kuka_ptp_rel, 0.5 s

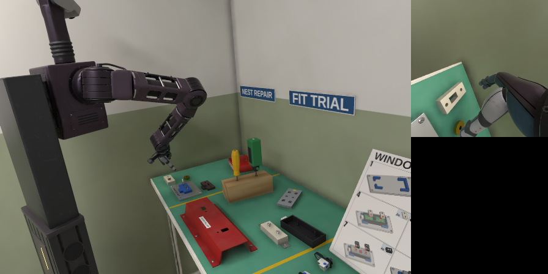R joints 80 17 -140 110 -11 -47 75, 408 25 88, 44 -7 -89, 24 97 4, 81, tips 12 -11 103, 20 89 104, 5 90 105, -8 34 55, -18 33 50. Torso joints 799. Base. Camera -308 -937 549, 68 67 -28, 67 -73 -11

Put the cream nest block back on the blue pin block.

PTP_REL {A1 -11.92, A2 -1.64, A3 8.31, A4 -7.67, A5 2.93, A6 -8.50, A7 -8.04}
